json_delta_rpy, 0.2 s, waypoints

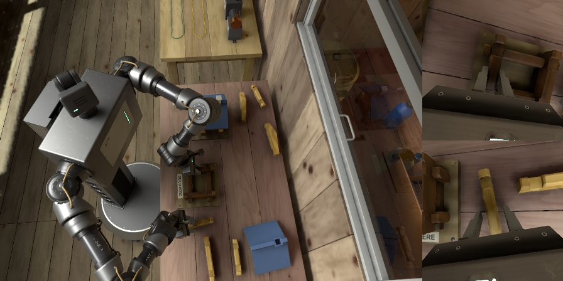R 471 -178 25, 44 27 -86, 52 -85 0, 47. L 417 72 54, 39 15 -91, 36 -93 0, 22. Base. Camera 617 -417 1428, -12 43 -90, 96 29 1

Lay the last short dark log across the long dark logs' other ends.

{"right": {"position": {"x": 0.8, "y": 0.0, "z": -2.1}, "rotation": {"roll": 0.1, "pitch": -0.1, "yaw": -0.1}}, "left": {"position": {"x": -0.6, "y": -0.1, "z": -3.0}, "grip": 0.00}}
